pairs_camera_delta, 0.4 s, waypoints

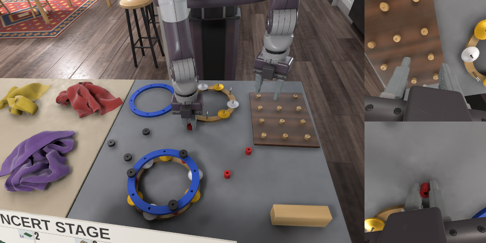R 27 13 790, 11 69 71, -99 -2 16, 17. L 271 -95 736, 10 69 71, -84 -33 44, 49. Base. Camera 592, -10 -70 -71

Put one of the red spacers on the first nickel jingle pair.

R: position x=-5 y=-42 z=-36 rotation rx=+0.0 ry=+0.0 rz=-0.1 grip=-4 | L: position x=+0 y=+0 z=+0 | base forward=+0 left=+0 turn_left=+0.0
